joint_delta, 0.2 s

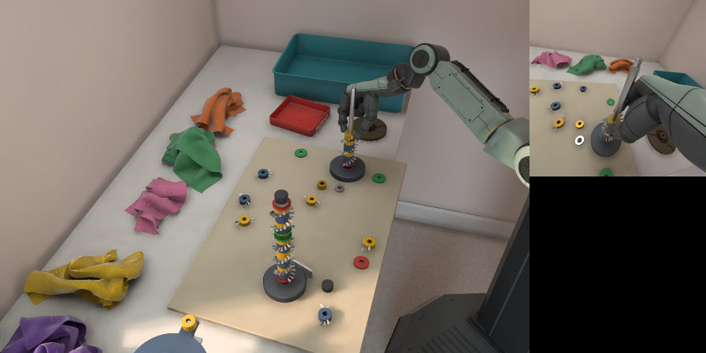R joints 91 0 106 27 -72 -7, 198 -475 150, 36 7 -93, 22 -98 1, 13, tips 20 32 149, 21 74 150, 8 54 76, -14 51 67. Torso joints 755. Camera 879 333 960, -34 -65 -68, -86 50 -5

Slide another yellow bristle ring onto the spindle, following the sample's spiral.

R499498495499508498487t500507499i501493498m500500499r500500500
